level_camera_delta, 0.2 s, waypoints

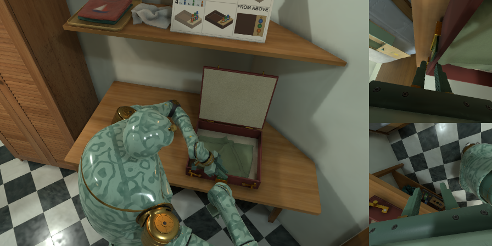R 179 1112 464, 16 98 8, -86 18 -48, 41. L 208 1092 646, 68 71 -15, 22 0 98, 19. Base. Camera 1184, 1 75 66, 100 -1 0

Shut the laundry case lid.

R500500500 L499496500500499500503 B500500500
